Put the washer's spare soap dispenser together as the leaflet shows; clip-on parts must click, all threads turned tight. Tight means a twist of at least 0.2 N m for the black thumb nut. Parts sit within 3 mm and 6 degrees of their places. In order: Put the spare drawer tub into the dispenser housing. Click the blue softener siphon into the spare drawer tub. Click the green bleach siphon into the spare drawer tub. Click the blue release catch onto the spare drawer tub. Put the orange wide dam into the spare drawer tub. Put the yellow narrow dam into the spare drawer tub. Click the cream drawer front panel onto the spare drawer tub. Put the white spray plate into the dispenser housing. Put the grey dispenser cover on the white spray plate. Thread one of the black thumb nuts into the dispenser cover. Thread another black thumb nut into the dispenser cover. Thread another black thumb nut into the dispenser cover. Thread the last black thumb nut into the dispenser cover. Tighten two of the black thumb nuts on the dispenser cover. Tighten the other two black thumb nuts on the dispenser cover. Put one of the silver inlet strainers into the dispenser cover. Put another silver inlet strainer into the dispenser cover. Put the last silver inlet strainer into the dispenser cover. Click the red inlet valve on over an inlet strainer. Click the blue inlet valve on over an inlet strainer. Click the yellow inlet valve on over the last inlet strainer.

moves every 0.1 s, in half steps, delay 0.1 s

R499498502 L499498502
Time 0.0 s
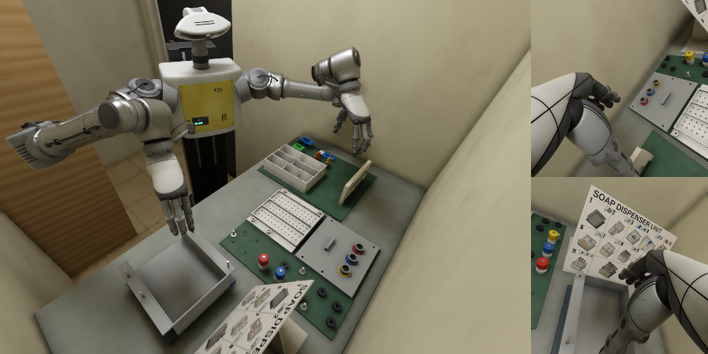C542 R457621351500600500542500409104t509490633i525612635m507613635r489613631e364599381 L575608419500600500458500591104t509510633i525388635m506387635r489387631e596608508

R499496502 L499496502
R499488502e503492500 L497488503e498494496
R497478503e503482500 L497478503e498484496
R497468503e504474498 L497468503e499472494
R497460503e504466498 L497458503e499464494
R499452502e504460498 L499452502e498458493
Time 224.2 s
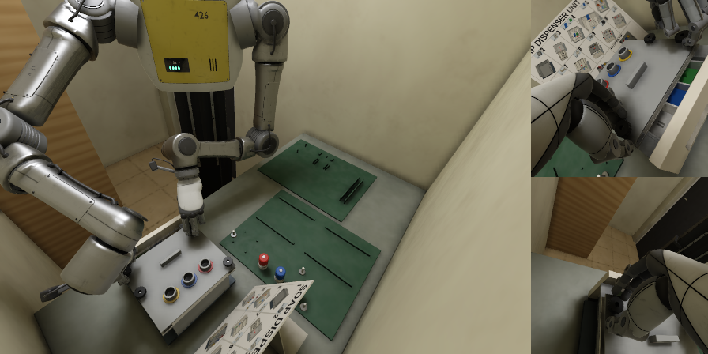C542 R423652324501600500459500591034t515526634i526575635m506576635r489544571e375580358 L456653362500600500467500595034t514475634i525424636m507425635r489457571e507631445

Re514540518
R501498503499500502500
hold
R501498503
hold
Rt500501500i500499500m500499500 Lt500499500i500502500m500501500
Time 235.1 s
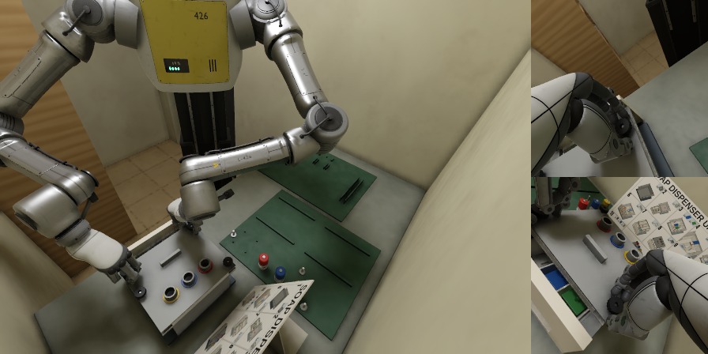C542 R422654325499600499598501481032t515527634i526575636m506574635r489544565e333583382 L456654361502600500587498451032t515473634i526424635m507425635r489456565e551580389

R502492501503392499500r500500504 L503498508499394504500i500501500r500500505
R506494502503392499500r500500503 L499498508499394504500e530600604
R506496502503392499500 L496498509497394503500e496626619
R505496504504392501500 L500500506496392500500e463632621
R503496503503392503500 L500500506496392500500
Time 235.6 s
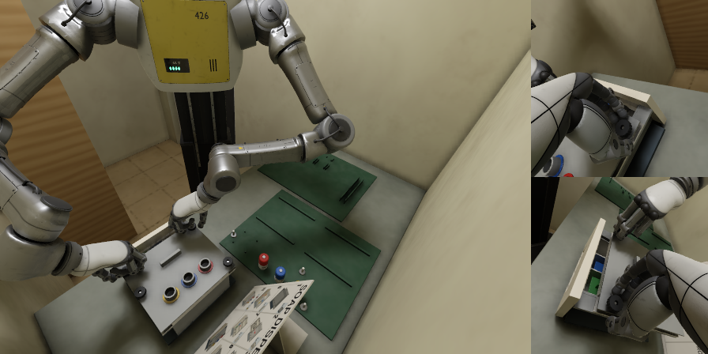C542 R422654324501600499571500570033t515526634i525575636m506575635r489543571e353577364 L456653362500600501590499544033t515474634i526425636m507425635r489456571e555605416

R503496503501392503500 L499500504496394499500
R503498503501392503500 L497498503496394499500
R503498503500394504500 L496498505496394499500
R503496503500410504500e567476473 L498498506497410497500e387548548
R503496503501430503500e549468474 L498498506499430497500
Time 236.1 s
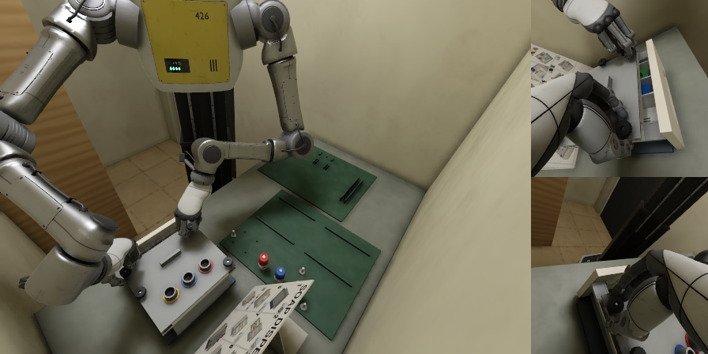C542 R423653324501600499483501599033t515526634i525575636m506575635r489543571e372574355 L456653362498600501516500599033t515474634i526425636m507425635r489456571e528627437

R501498503501460503500 L499498502499460497500
R501498503499484502500 L499500502
hold
hold
hold
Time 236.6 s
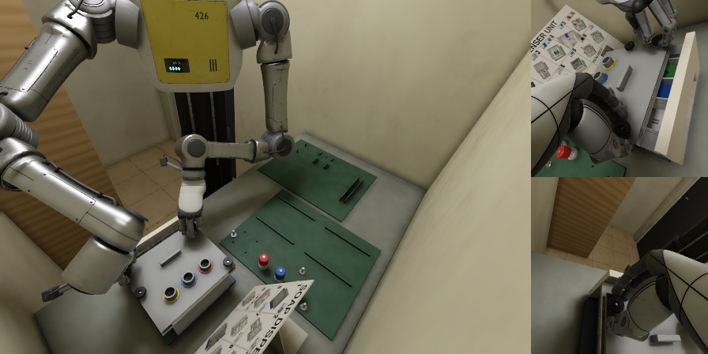C542 R423653324500600500459501591033t515526634i525575636m506575635r489543571e375571354 L456653362500600500492500600033t515474634i526425635m507425635r489456571e521629439

hold
hold
L501498503500498500500
hold
R499498504
hold
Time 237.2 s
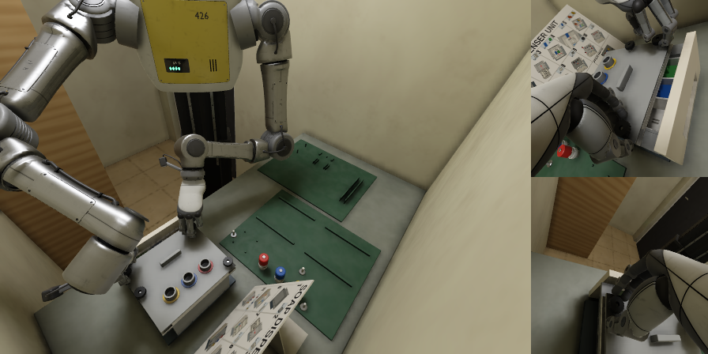C542 R423653325500600500460500591033t515526634i525575636m506575635r489543571e375571354 L456653362500600500491500600033t515474634i526425636m507425635r489456571e521629439

hold
Re507512503
R503498503e505536515
R503498503e508556524
Re512564529
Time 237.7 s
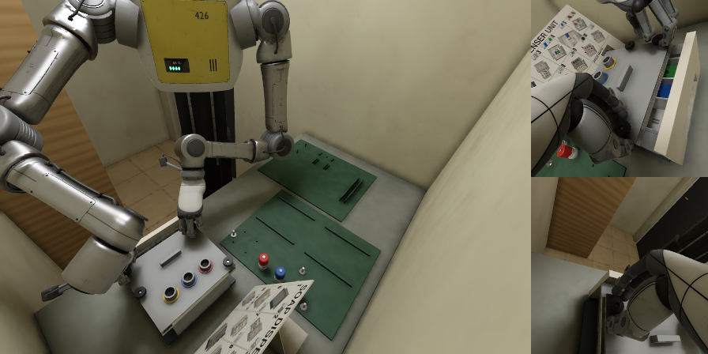C542 R423653325500600500460500591033t515526634i525575636m506575635r489543571e374577356 L456653362500600500491500600033t515474634i526425636m507425635r489456571e521629439

Re515556527
R499500502e514538518
Re512518509
hold
hold
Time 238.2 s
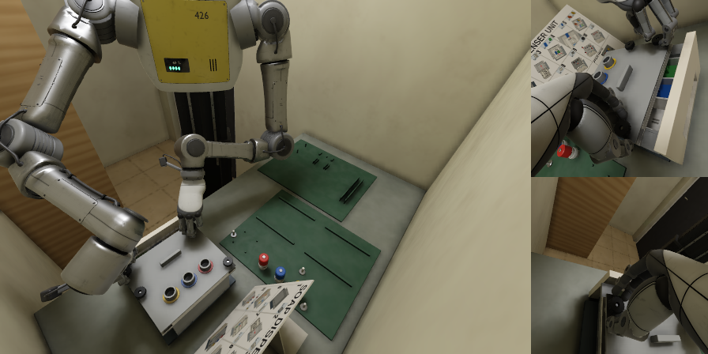C542 R422653324500600500460500591033t515526634i525575636m506575635r489543571e376586361 L456653362500600500491500600033t515474634i526425635m507425635r489456571e521629439

hold
Rt500502501i500496500m501498501 L502498501t500497500i500504500m500504500
Rt501504501i500494500m501496501e504488491 Lt501496500i500505500m500505500
R503496503t501504500i500494500m500495500 Lt501496500i500506500m500505500
R501496503t501506500i500494500m500494500 Lt501496500i500506500m500505500
R501496503502500501500t501505500i500499500m500499500 L501498503i500506500m500505500
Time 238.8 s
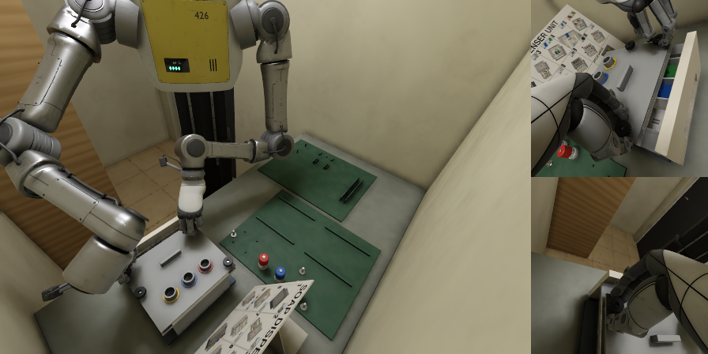C542 R423653325500600500459500591023t515531634i526570636m507570636r489543571e375584360 L456653362500600500491500600022t515469634i526431636m507431636r489456571e521629439

R501498503502504501500t501504500i500500499m500500499 L503498503500504500500t500497501i499501500m500506500
R502498501500526500500t500501500i500498499m500498499e494480489 L503498503500526500500t500499500i499503499m500502499
R501498503498552499500t500506498i499492498m500494498e477462482 L501500503500554500500t501492498i499507498m500504498r500500499
R499496502498578499500t501513496i499489498m500491498r500500497e461448480 L503500503500580500500t501486495i499510497m500507496r500500497
R499496502500596500500t502517494i498489497m499490496e444466500 L503498503500596500500t501484495i498510497m500508497
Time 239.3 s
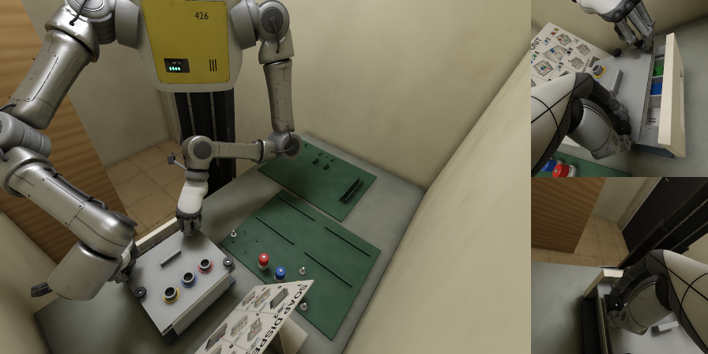C542 R422653325499600499493500600018t516534634i526568636m507569635r489544570e370578358 L456653362501600500526500597018t516467634i526433636m507433635r489456569e534625434

R500496500501606498500t501517494r500500497 L504498501502606501500t501483495i498511497m500509497r500500497
R497496501499608497500t501516495r500500497 L504498501501608503500t501484496r500500497
R497496501499608497500t501516495m500492497r500500497 L504498501501606503500t501484495r500500497
R499496502499606497500t501516495r500500497 L504498501504606501500t501483495r500499497
R497496501499606497500t501516495r500501497 L504498501504606501500t501483495r500499497
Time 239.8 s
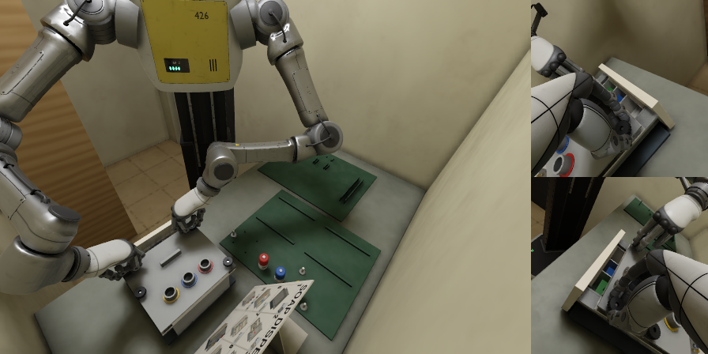C542 R422653325498600500578501563017t516535634i526568636m507568635r489544565e349580368 L456654362502600499594499533017t516467634i526434636m507434635r489456564e557599410

R497498501497608497500t501516495r500501497 L504498500504606501500t501483495r500499497
R497498501497608497500t501516495r500501497e430526574 L505500498504606501500t501483495r500499497e459396396
R499498502497606497500t501516495i498489497r500501498 L505498498502606501500t501483495r500499498
R501498503496606499500t501516495e468562582 L503498499502606501500t501484495r500499499
R501496503496606499500t501516495r500502499 L503498499503606499500t501484495m499509496
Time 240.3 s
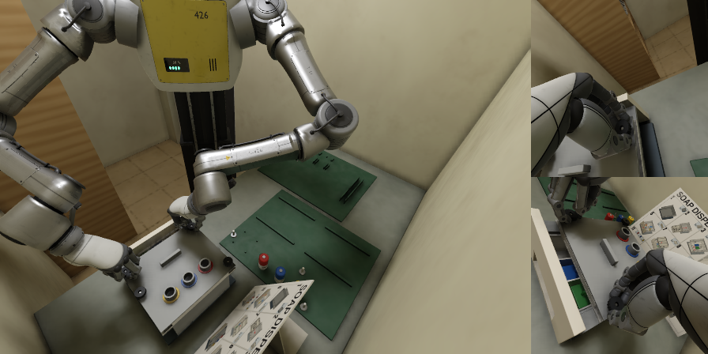C542 R422653325499600501596502471017t516535634i526568636m507568635r489545561e333588387 L456654362500600498581499441017t516467634i526433636m507433636r489454560e547576385

R503496503496608499500t501516495e527610595 L501498498503608499500t501484495
R501496503496604499500t501516495 L501498498501604496500t501484495
R501496503496590500500t501516495i498490497 L501498498501590498500t501484495
R501496503497570503500t501517495 L500498500501570498500t501484495
R502496501497542503500t501517495 L500498500501540498500t501484495
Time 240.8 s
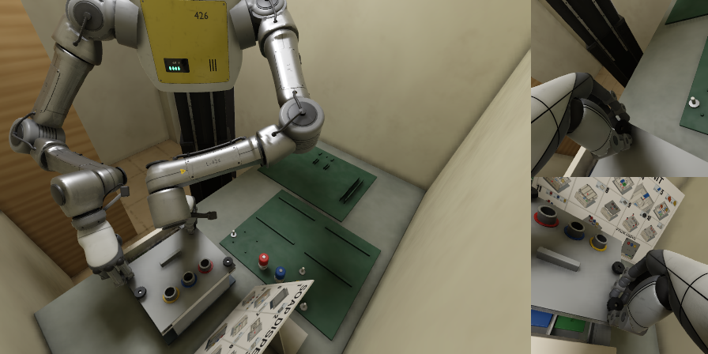C542 R422653325501600501542501409017t516534634i526568636m507568635r489547560e345613406 L456654362499600500510500400017t516466634i526433636m506433635r489454560e525572376

Rt501517495 Lt501484495
Rt501517494 Lt501484495
Rt501517494 Lt501484495
Rt501513496i498493498m500495498 L501498498498500499500t500488496i498509497m500506497
R500496500500500500500t500504499i499498499m500498499 L500498500498502499500t500496499i499503499m500502499
R500496500500496500500t500499500i500501500m500501500 L500498500498498499500t500501500i500500499m500501500
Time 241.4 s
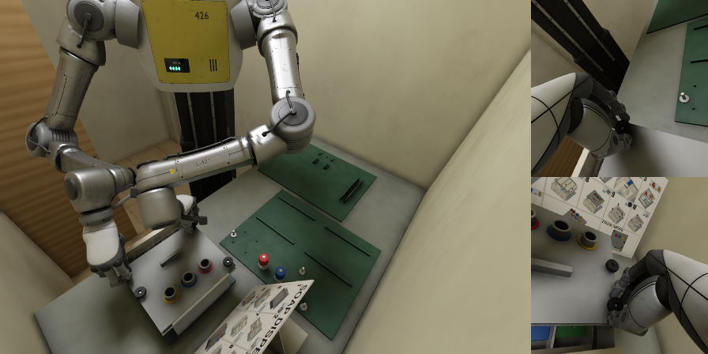C542 R422653325500600500536500407018t516534634i526568636m507568635r489547560e347614407 L456654362500600500503500400018t516466634i526432636m506433635r489454560e522572376

R499496502500474500500 L502498501500474500500i500499500m499500500
R499496502500448500500i500501500m500501500 L502498501500446500500t500501500m500499500e545506511
R500498500500420500500t500499500m500501500 L502498501499420502500t500501500
R502498501500402500500t500497500i500502500m500503500 L504500501497404501500t500503500i500498500m500498500
R500498500500394500500t499494500i500507500m500506500r500499503 L506500502499396502500t499506500i499493499m500494500r500501503e598514541
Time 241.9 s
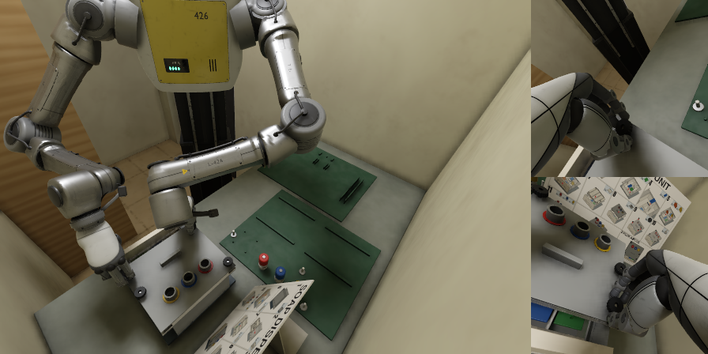C542 R422654325499600500572501431023t515531634i526570636m507570635r489547560e335599396 L456654361501600500546499411022t515469634i527430637m506431636r489454560e536574380

R498496499503394499500i500506499r500497506e485388402 L507498503499394502500i499492499r500502506
R498496499503394499500r500497507 L507498505499392502500r500503507
R502494501503394499500i499500500r500498507 L504498506499392504500i499500500r500501506e581540568
R504492501503394499500 L501498509499394504500i500502500r500500504
R505492504503392499500i500499500r500500503 L499498508497394503500r500500503e536608605
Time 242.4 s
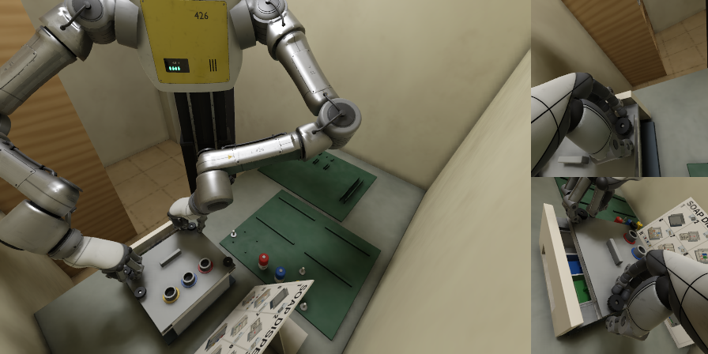C542 R421654324499600499598501520034t514526634i526576635m507575635r489543569e339579374 L457654361502600501599498487034t515474634i525423636m506425636r489456569e557582395

R503494503503392499500t500501500 L497498507497394503500i500501500e504634620
R504496501504392501500 L500498506497392503500
R504496501503392503500 L500498504496392500500
R506496502501392503500 L500500504496392499500
R503496503501394503500 L499500504496392499500
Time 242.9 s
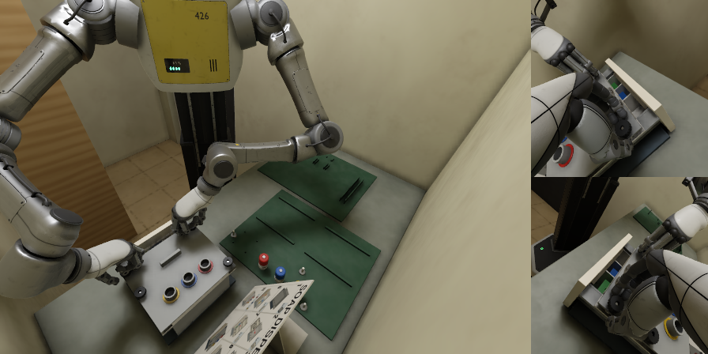C542 R422653324501600499539501592033t515526634i526575635m507575635r489543571e362576360 L456653362500600501567499574033t515474634i525424636m506425636r489457571e548615424

R503498503501396503500 L497498503496394499500
R503498503501410503500e565476472 L497498503497410497500e390552545
R503498503501430503500e546466475 L499498504497430497500
R501496503501460503500 L499500504497460497500
R501496503499484502500
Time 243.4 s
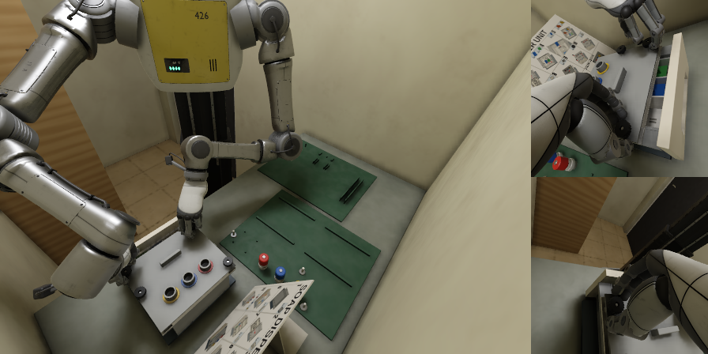C542 R423653325501600500462500593033t515526634i526575635m507576635r489543571e375571354 L456653362499600500494500600033t515474634i525424636m506425636r489457571e524628437

R501498503 L501498503
hold
hold
Re505524509
Re505548521
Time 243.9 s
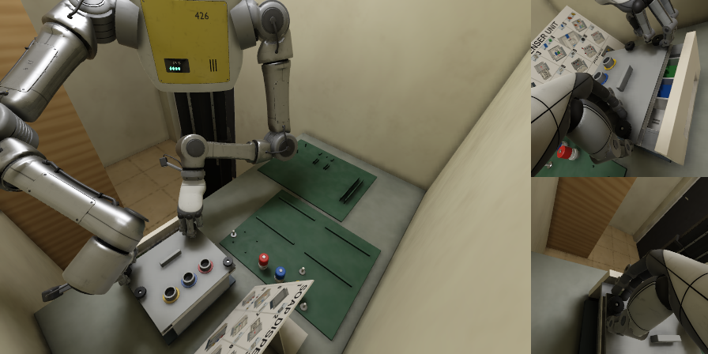C542 R423653324500600500459500591033t515527634i526575635m507576635r489543571e375573354 L456653362500600500492501600033t515474634i525424636m506425636r489457571e524628437

Re509560527
Re512560529
Re514550525
hold
hold
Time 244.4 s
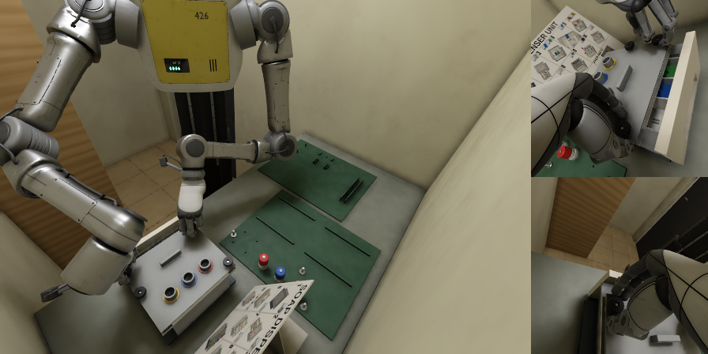C542 R423653325501600500460500591033t515527634i526575635m507576635r489543571e376585361 L456653362500600500492500600033t515474634i525424636m506425636r489457571e524628437

R501498503
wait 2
Rt501503500i500497500m500496500 Lt500497501i500504500m501504500
R501496503t501505500i500496500m500495500 L501498503502500501500t501496501i500505500m501506500
Ri500495500m500495500 Lt501495500i500506500m500506500
Rt501504500i500495500m500495500e505492493 Lt501494500i500506500m500506500
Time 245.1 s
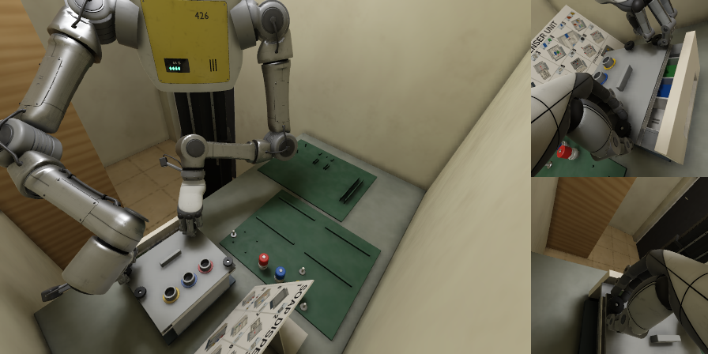C542 R423653325500600500459500591024t515531634i526571635m507571636r489543571e376585361 L456653362500600500492500600024t515470635i525430636m507430636r489457571e524628436

Rt501504500i500495500m500499500 Lt501494500i500506500m500502500
R501498503500504500500i500501500 L501498503500504500500t501495500i500501500m500501499
R499498502500526500500t500501500e495482490 L503498503500524500500t500494498i499504499m500505498
R499498502500552500500t500505499i499495499m500495499e479460481 L503498503500552500500t501488496i499507498m499509497r500500497
R500498500500578500500t501512496i499491498m499492497r500500497e462448483 L504498501500580500500t501488496i499508497m499509497
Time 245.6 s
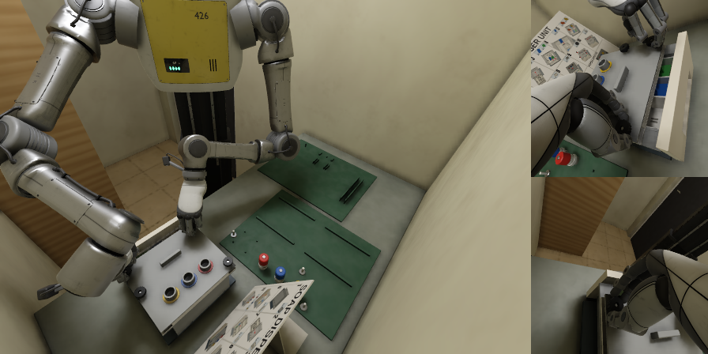C542 R422653325500600500477500597021t516533634i526570635m507570636r489543571e373580358 L456653362501600500510499599019t516467634i526432636m507432636r489457570e530625434

R499496502500598500500t501517494i498490497m499490496e444468500 L504498501500596500500t501486496i499509497m499509496r500500497
R499496502501606498500t501516495r500500497 L504498501501604503500t501484495m500509496r500500497
R499498502499606497500t501515495r500500497 L504498501501606503500t501484495i498509497r500500497
R499496502499606497500t501515495r500500497 L504498501501606503500t501483495r500499497
R499496502499608497500t501515495r500500497 L502498501503608503500t501484495r500499497
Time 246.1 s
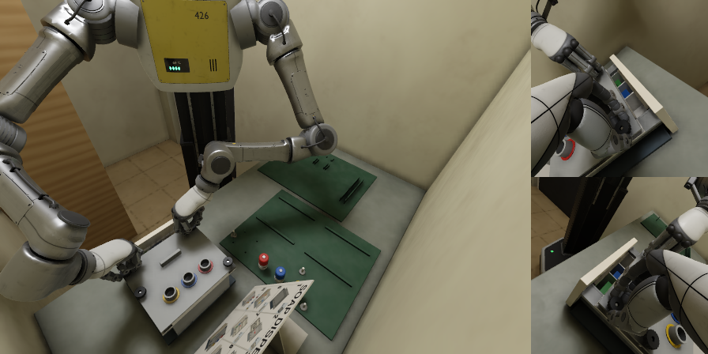C542 R422653325498600500564501577018t516535634i526569635m506569635r489544566e354579365 L456654362502600499586499551017t516467634i525433635m507433635r489456565e556603414

R499498502499608497500t501515495r500501497 L503498499503608503500t501484495r500499497
R497498501497608497500t501515495r500501497 L504498500504606501500t501483495r500499497e486362378
R497498501497608497500t501515495r500501497e428526573 L505498498502604501500t501483495
R499498502497606497500t500515495r500501498 L503498497502604501500t501484495r500499498
R501496503496606499500t500514495i499490497e470562583 L501498498504606500500t501484495r500498499
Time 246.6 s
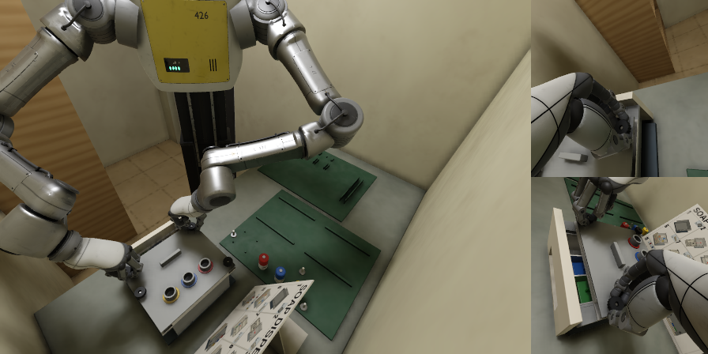C542 R422654325499600501599501489018t516535633i526569635m506569635r489545561e334585382 L456654362501600498591499458017t516466634i525432635m507433635r489455561e551574386

R503496503496606499500t500514495r500502499 L501498498504606500500t500484495
R503496503496606499500t500515495 L501498498503608499500t500484495
R501496503496604499500t500515496 L500498500501604498500t500484495
R501496503496590500500t500516496i498492498m500493498 L500498500501590498500t500485495i499510497
R501496503497570501500t500516495 L500498500501570498500t500485495
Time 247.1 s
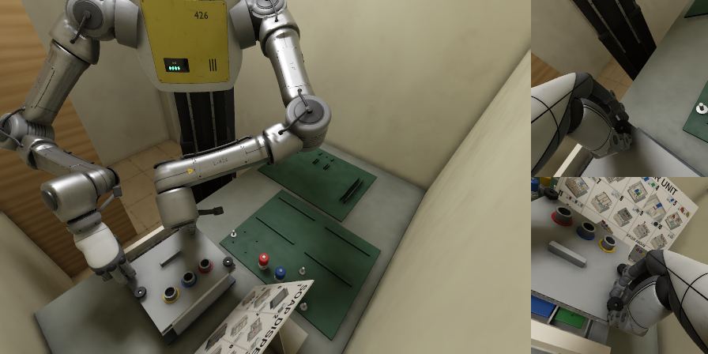C542 R422653325501600501552501415018t516534634i527568635m506568635r489547560e341609404 L456654362499600500521500402017t516466634i526432635m507433635r489453560e527571376

R502496501497540501500t500516495 L500498500501540498500t500485495
R502498501497516503500t500516495m500493497 Lt500485495
Rt500513496i498493498m500494498 Lt500485495
R500496500499500502500t500515495i498492497m500494497 L500498500498502499500t500485495
R500496500t500516495 Lt500485495
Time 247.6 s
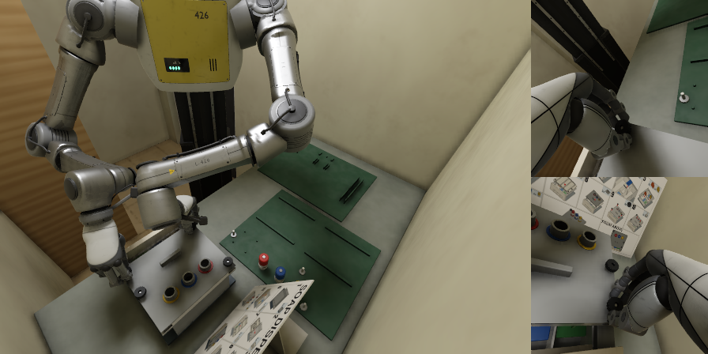C542 R422653325500600500535500406018t516534634i526568635m506568635r489547560e347614407 L456654362500600500503500400017t516466634i526432635m507433635r489453560e522570375

Rt500516495 Lt500485495
Rt500512496i499494498m500495498 Lt500488497i498507498m500507498
Rt500504499i500498500m500498500 Lt500496499i499503499m500502499
R500496500500496500500t500499500i500501500m500501500 L500498500500496500500t500501500i501500500m500500499
R500496500500474500500 L502498501500474500500i500499500m500499500
R500498500499446502500i500501500m500501500 L502498501500446500500t500501500e546504509
R501498503499420502500t500499500i500501500m500501500 L504498501499420502500t500501500i499499500m500499500
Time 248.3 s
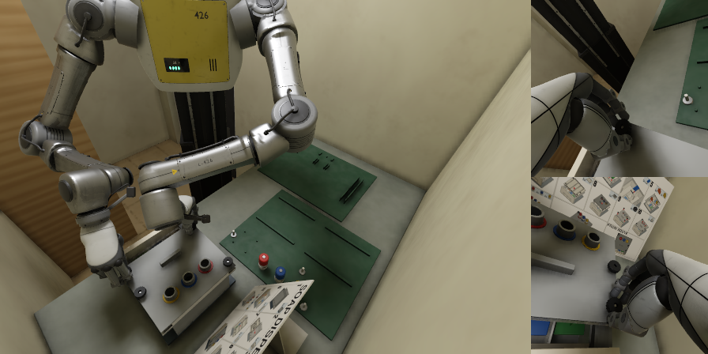C542 R422653325500600500553500415021t515532634i526570635m507569635r489547560e341609404 L456654361501600500522500403021t516467634i526430636m507430636r489453560e526571376

R501498503502402501500t500498500i500503500m500503500 L504498501499404502500t500503500i500498500m500498500
R500498500503396499500t499494500i500505500m500506500r500499503e457382408 L506498502499396502500t499506500i500495499m500494499r500502503e597510538
R498498499503394499500t499495500i499505500r500497506 L505498504499394502500t499505500i500495499r500503507
R500496500503394499500i499502500r500497507e518414406 L504500506497394501500m500497500r500503507
R500494500503394499500r500498507 L504500506497394501500i499500500r500501506
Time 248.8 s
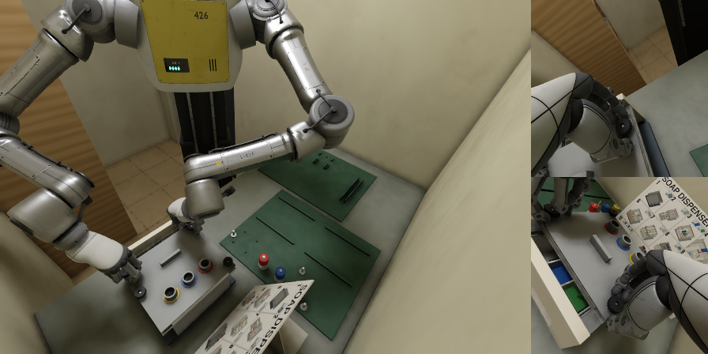C542 R421654324498600499600502491033t515526634i526575635m507575635r489544566e333583382 L456654361502600500591498460033t515473634i526424635m507425635r489456567e550573385

R503494503503394497500 L501498509499394504500r500500504e567570582
R504494501503392499500r500500503 L500498511498394506500e544616607
R506494502502392501500 L499498508497394503500r500500502e512640623
R506494502504392501500 L500498506497394503500
R503496503504392501500 L500498504496392500500
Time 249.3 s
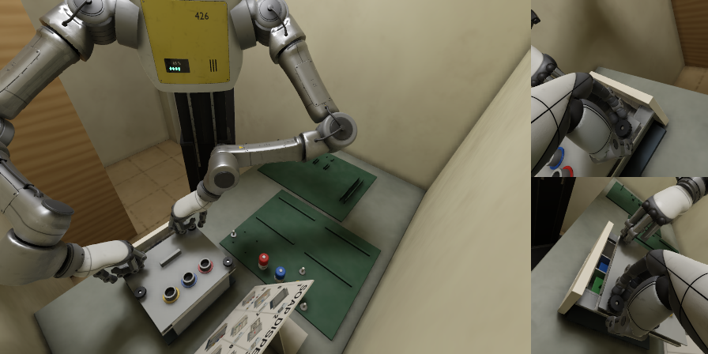C542 R422654324500600499564501577033t515526634i525575635m507575635r489543571e353577364 L456653362500600502585499552033t515474634i525425635m507425636r489456571e557600412

R503498503501392503500 L499500504496392499500
R503496503501392503500 L496500505496392499500
R503496503501394503500 L496500505496396499500e384580564
R503496503501410503500e566476470 L499498504497410497500
R503498503500430504500e549468474 L499498504497430497500
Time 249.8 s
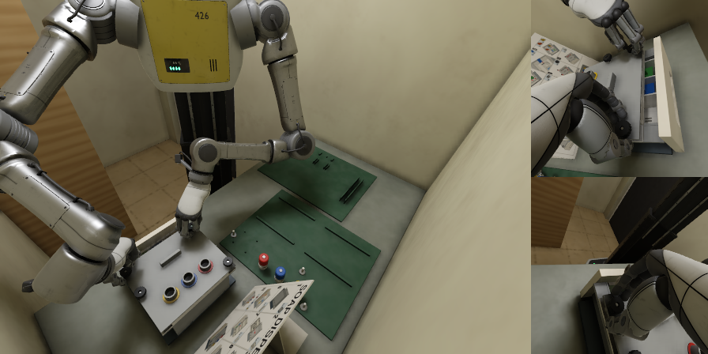C542 R422653325501600500477500597033t515526634i525575635m507575635r489543571e372574355 L456654362499600501509499600033t515474634i525425635m507425636r489456571e533624432

R503498503501460503500 L499498504499460497500
R501498503499484502500 L499498504499486497500
hold
hold
hold
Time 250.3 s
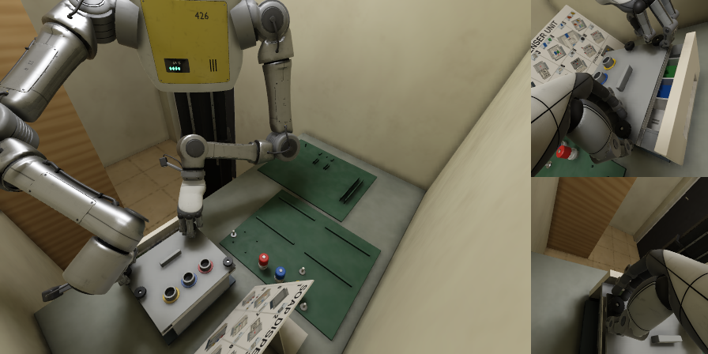C542 R422653324500600500459500591033t515526634i525575635m507575635r489543571e375571354 L456653362500600500492500600033t515474634i525425635m507425636r489456571e526626434

R503496503e505524509
Re505548521
Re509560527
Re514560529
R499500504e514550525
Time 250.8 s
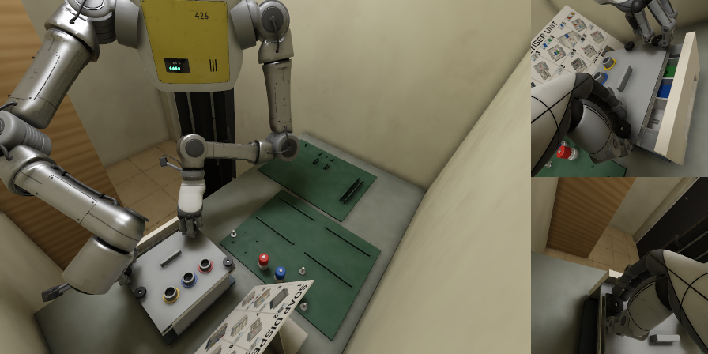C542 R423653324500600500459500591033t515526634i525575635m507575635r489543571e375582359 L456653362500600500492500600033t515474634i525425635m507425636r489456571e526626434

Re512528513
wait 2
R501498503500500500500
R501498503
Rt500502500i500499500m500498500 Lt500499501m500502500
Rt501505500i500496500m500495500 L503500503t501496501i500503501m500505500
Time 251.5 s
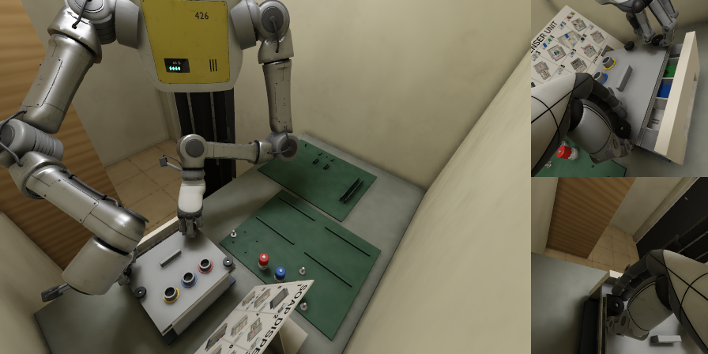C542 R422653325500600500460500591032t515526634i525575635m507575635r489543571e376586361 L456653362500600500492500600032t515473634i525425635m507425636r489456571e526626434

R503498503t501505500i500496500m500495500e506490491 L503500503501500498500t501495500m500505500
Rt501505500i500496500m500495500 Lt501494500i500505500m500506500
Rt501504500i500496500m500495500 Lt501495500i500507500m500506500
Rt501504500i500501500m500500499 L501498503t501495500i500506500m500506500
R500496500500504500500t501504500m500501499 L501498503500504500500t500498499i500501499m500502499
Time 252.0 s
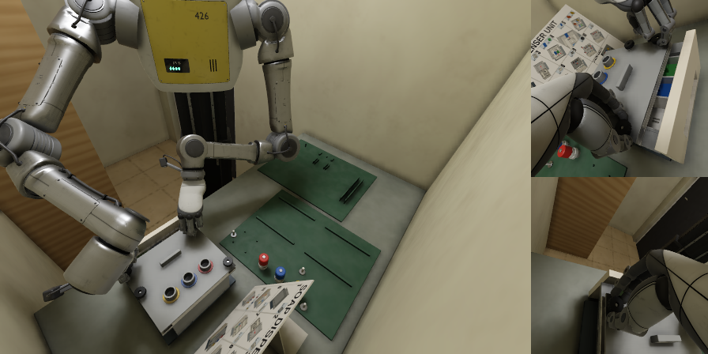C542 R423653325500600500459500591021t516533634i526570636m507569636r489543571e376585360 L456654362501600500492500600020t516467635i525431636m507432636r489456571e526626434

R500498500500526500500t500503499i500497499m500496499e495480490 L501498503500526500500t501492497i500503498m500504497r500500499
R499498502500552500500t500508497i499492498m500491498r500500497e479460481 L501498503500552500500t501485495i499507497m500507496r500500497
R499496502500578500500t501513496i499490498m500489497e460448482 L501498503500578500500t502482494i499509497m499509496
R499496502501598498500t501515495m500490496r500500497e442466499 L502498501499596502500t501483495r500500497
R498498499499606497500t501516495r500500497 L502498501501606503500t501484495r500500497
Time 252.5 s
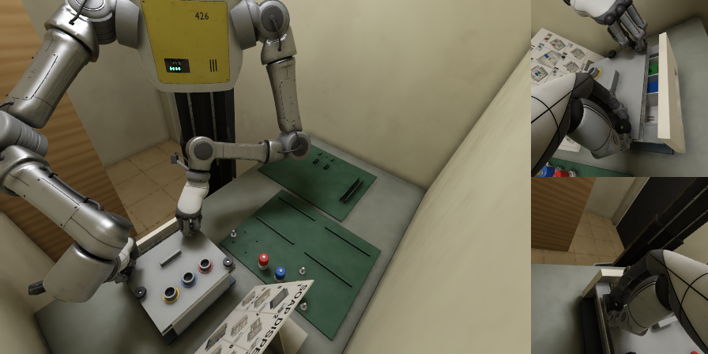C542 R423653325499600500512500599018t516535634i526569635m507568635r489543568e367576358 L456654362502600500544500590017t516465634i526432635m506433635r489456568e543618426

R497498501499606497500t501515495r500500497e421524542 L502496501503606503500t501484495r500500497
R497496503499608497500t501515496r500500497 L502496501503606503500t501484495i498508498r500499497
R497498503499608497500t501515496r500501497 L502496501503606503500t501484495r500499497
R497498503499608497500t501515495r500501497 L502496501504606501500t501484495r500499497
R499498504499608497500t501515495m499492497r500501497 L502498501504606501500t501483495r500499497e476352375
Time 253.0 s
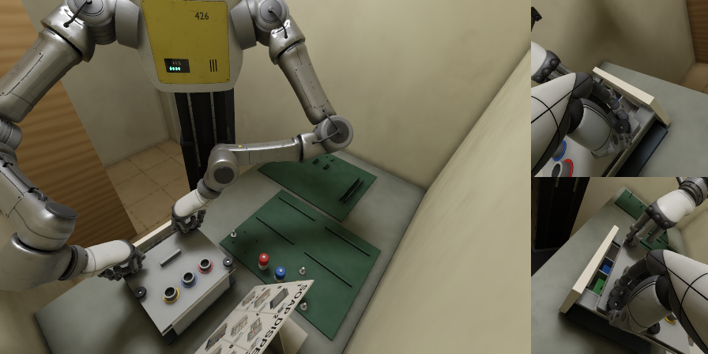C542 R422654324498600500584501554018t516535634i526569635m507568635r489544564e344582372 L456654362502600499597499524017t516466634i525431635m506433635r489455564e559585399

R499498504499606497500t501515495r500501498 L503498499502606501500t501484495
R499498504497606497500t501515495 L503498499502606501500t501484495r500499498
R500498504497606497500t501515495r500502499 L500498500504606500500t501484495
R504496506496606499500t501514495i498491497e496588591 L500498500504608500500t500484495
R505496504496606499500t501514495 L500498500503608499500t500484495m501508497
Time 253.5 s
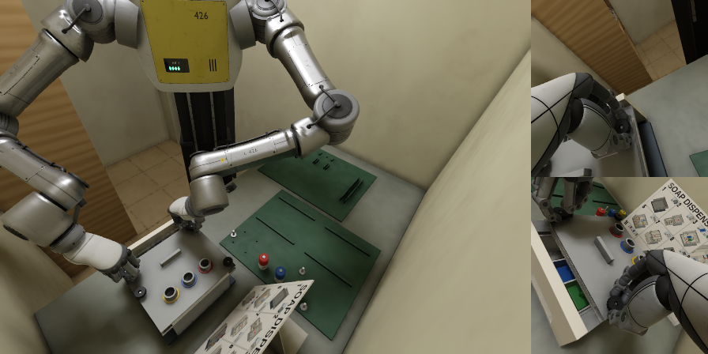C542 R421654325499600501592501462017t516535634i527570636m506567635r489546561e333593391 L456654362501600499575499434017t516465634i525431635m506433635r489454560e541569380

R505496504496606499500t501515495 L499496502501604498500t500484495
R503496503496590500500t501516495m500494498 L499496502501588498500t500484495
R503496503497570501500t501517495 L501498503501570498500t500484495
R503496503497540501500t501517495 L502498501501542498500t500484495
R503496503497516501500t501517495 Lt500484495
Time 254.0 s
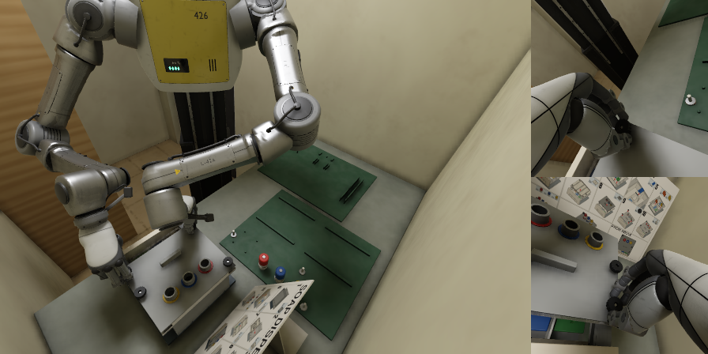C542 R422654325501600501538501408017t516534634i526568635m506567635r489547560e346614407 L456654361499600500506500400018t516466634i525431635m507432635r489454560e522568374

Rt501514496i498494498m501495498 Lt500484495
Rt501514496 Lt500484495
Rt501511497i498494499m500496499 Lt500484495
Rt501511497 Lt500484495
R504496501t501511497m500496498 Lt500484495
R504496500t501511497 Lt500484495
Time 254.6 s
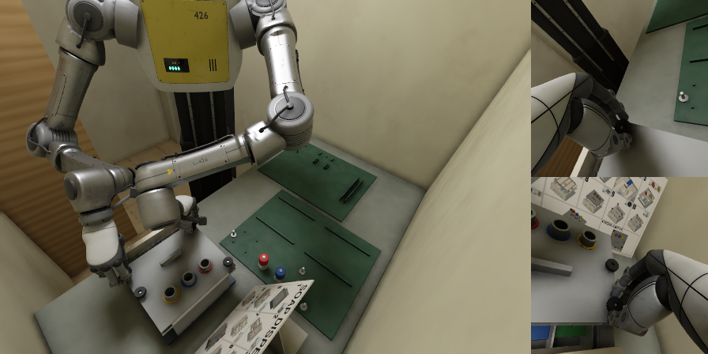C542 R422654325500600500535500406018t516534634i525569636m506567636r489547560e347615407 L456654361500600500503500400018t516465634i525431635m507432635r489454560e521568374

Rt501512497 Lt500484495
Rt501514496i499494498m500495498 Lt500484495
Rt501516495 Lt500484495
Rt501518495i499493498m500494498 Lt500484495
Rt501509498i499496499m500497499 Lt500492498i500504499m500505499
Rt500499500i499500500m500501500 Lt500501500i500501500m500501500
R504496501500486500500i500501500 L501498503500486500500i500499500m500499500
R502496501500462500500i500501500m500501500 L503498503500462500500e530500505
R502498501500434500500t500500499i500501500m500501500 L504498501500434500500t500501500i499499500m500499500
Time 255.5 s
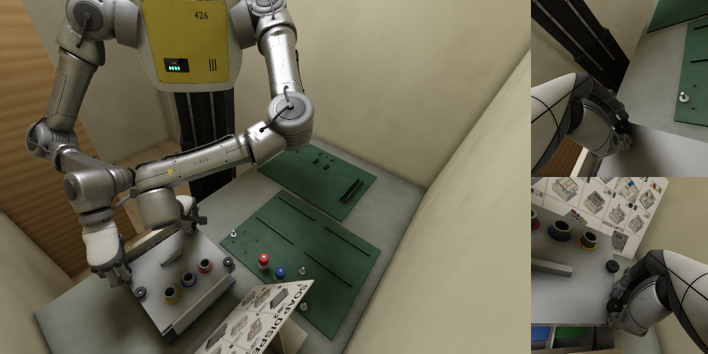C542 R422653325500600500543500409022t515531635i525569635m507568635r489547560e344612405 L456654361501600500511500401021t516467634i526430636m507431636r489454560e524568375

R501498503500410500500i500502500m500502500 L503498503499412502500
R500498500500398500500t499496500i500505500m500505500 L503498503497398501500t499505500i500495500m500496499r500500501e595508531
R498496499503394499500t499495500i500505500m500506500r500498505e468382401 L505500504499394502500t499506500i500494500m500494499r500502505
R496496499503398499500 L505500504499394502500i500496500r500501506
R498496499503402499500t500499500r500499506 L504500506499398502500i500499500m500498500r500501506
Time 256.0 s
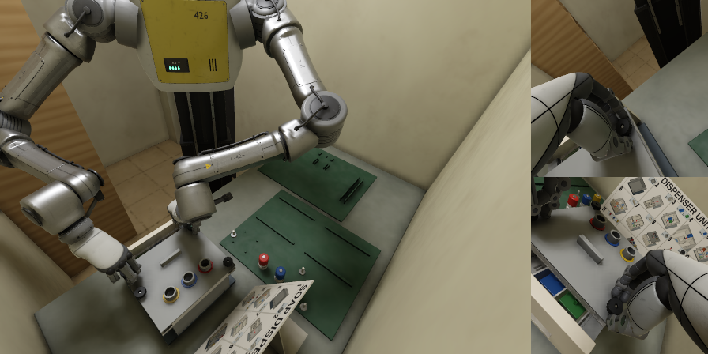C542 R422654325499600499596501472032t515526634i525575635m507574635r489545563e333585384 L456654361502600500582498442032t515473634i525424636m507425635r489455563e547569382

R500494500503402499500r500499506 L502498507499402504500i500501500r500501506
R504494501503402499500 L501498509499404504500e560576577
R504496501503402499500r500499503 L498498510497404503500i500503499m500501500r500501503e541620602
R505496504504398501500 L499500508497400503500e513644619
R503496503503394503500 L500498506495394502500
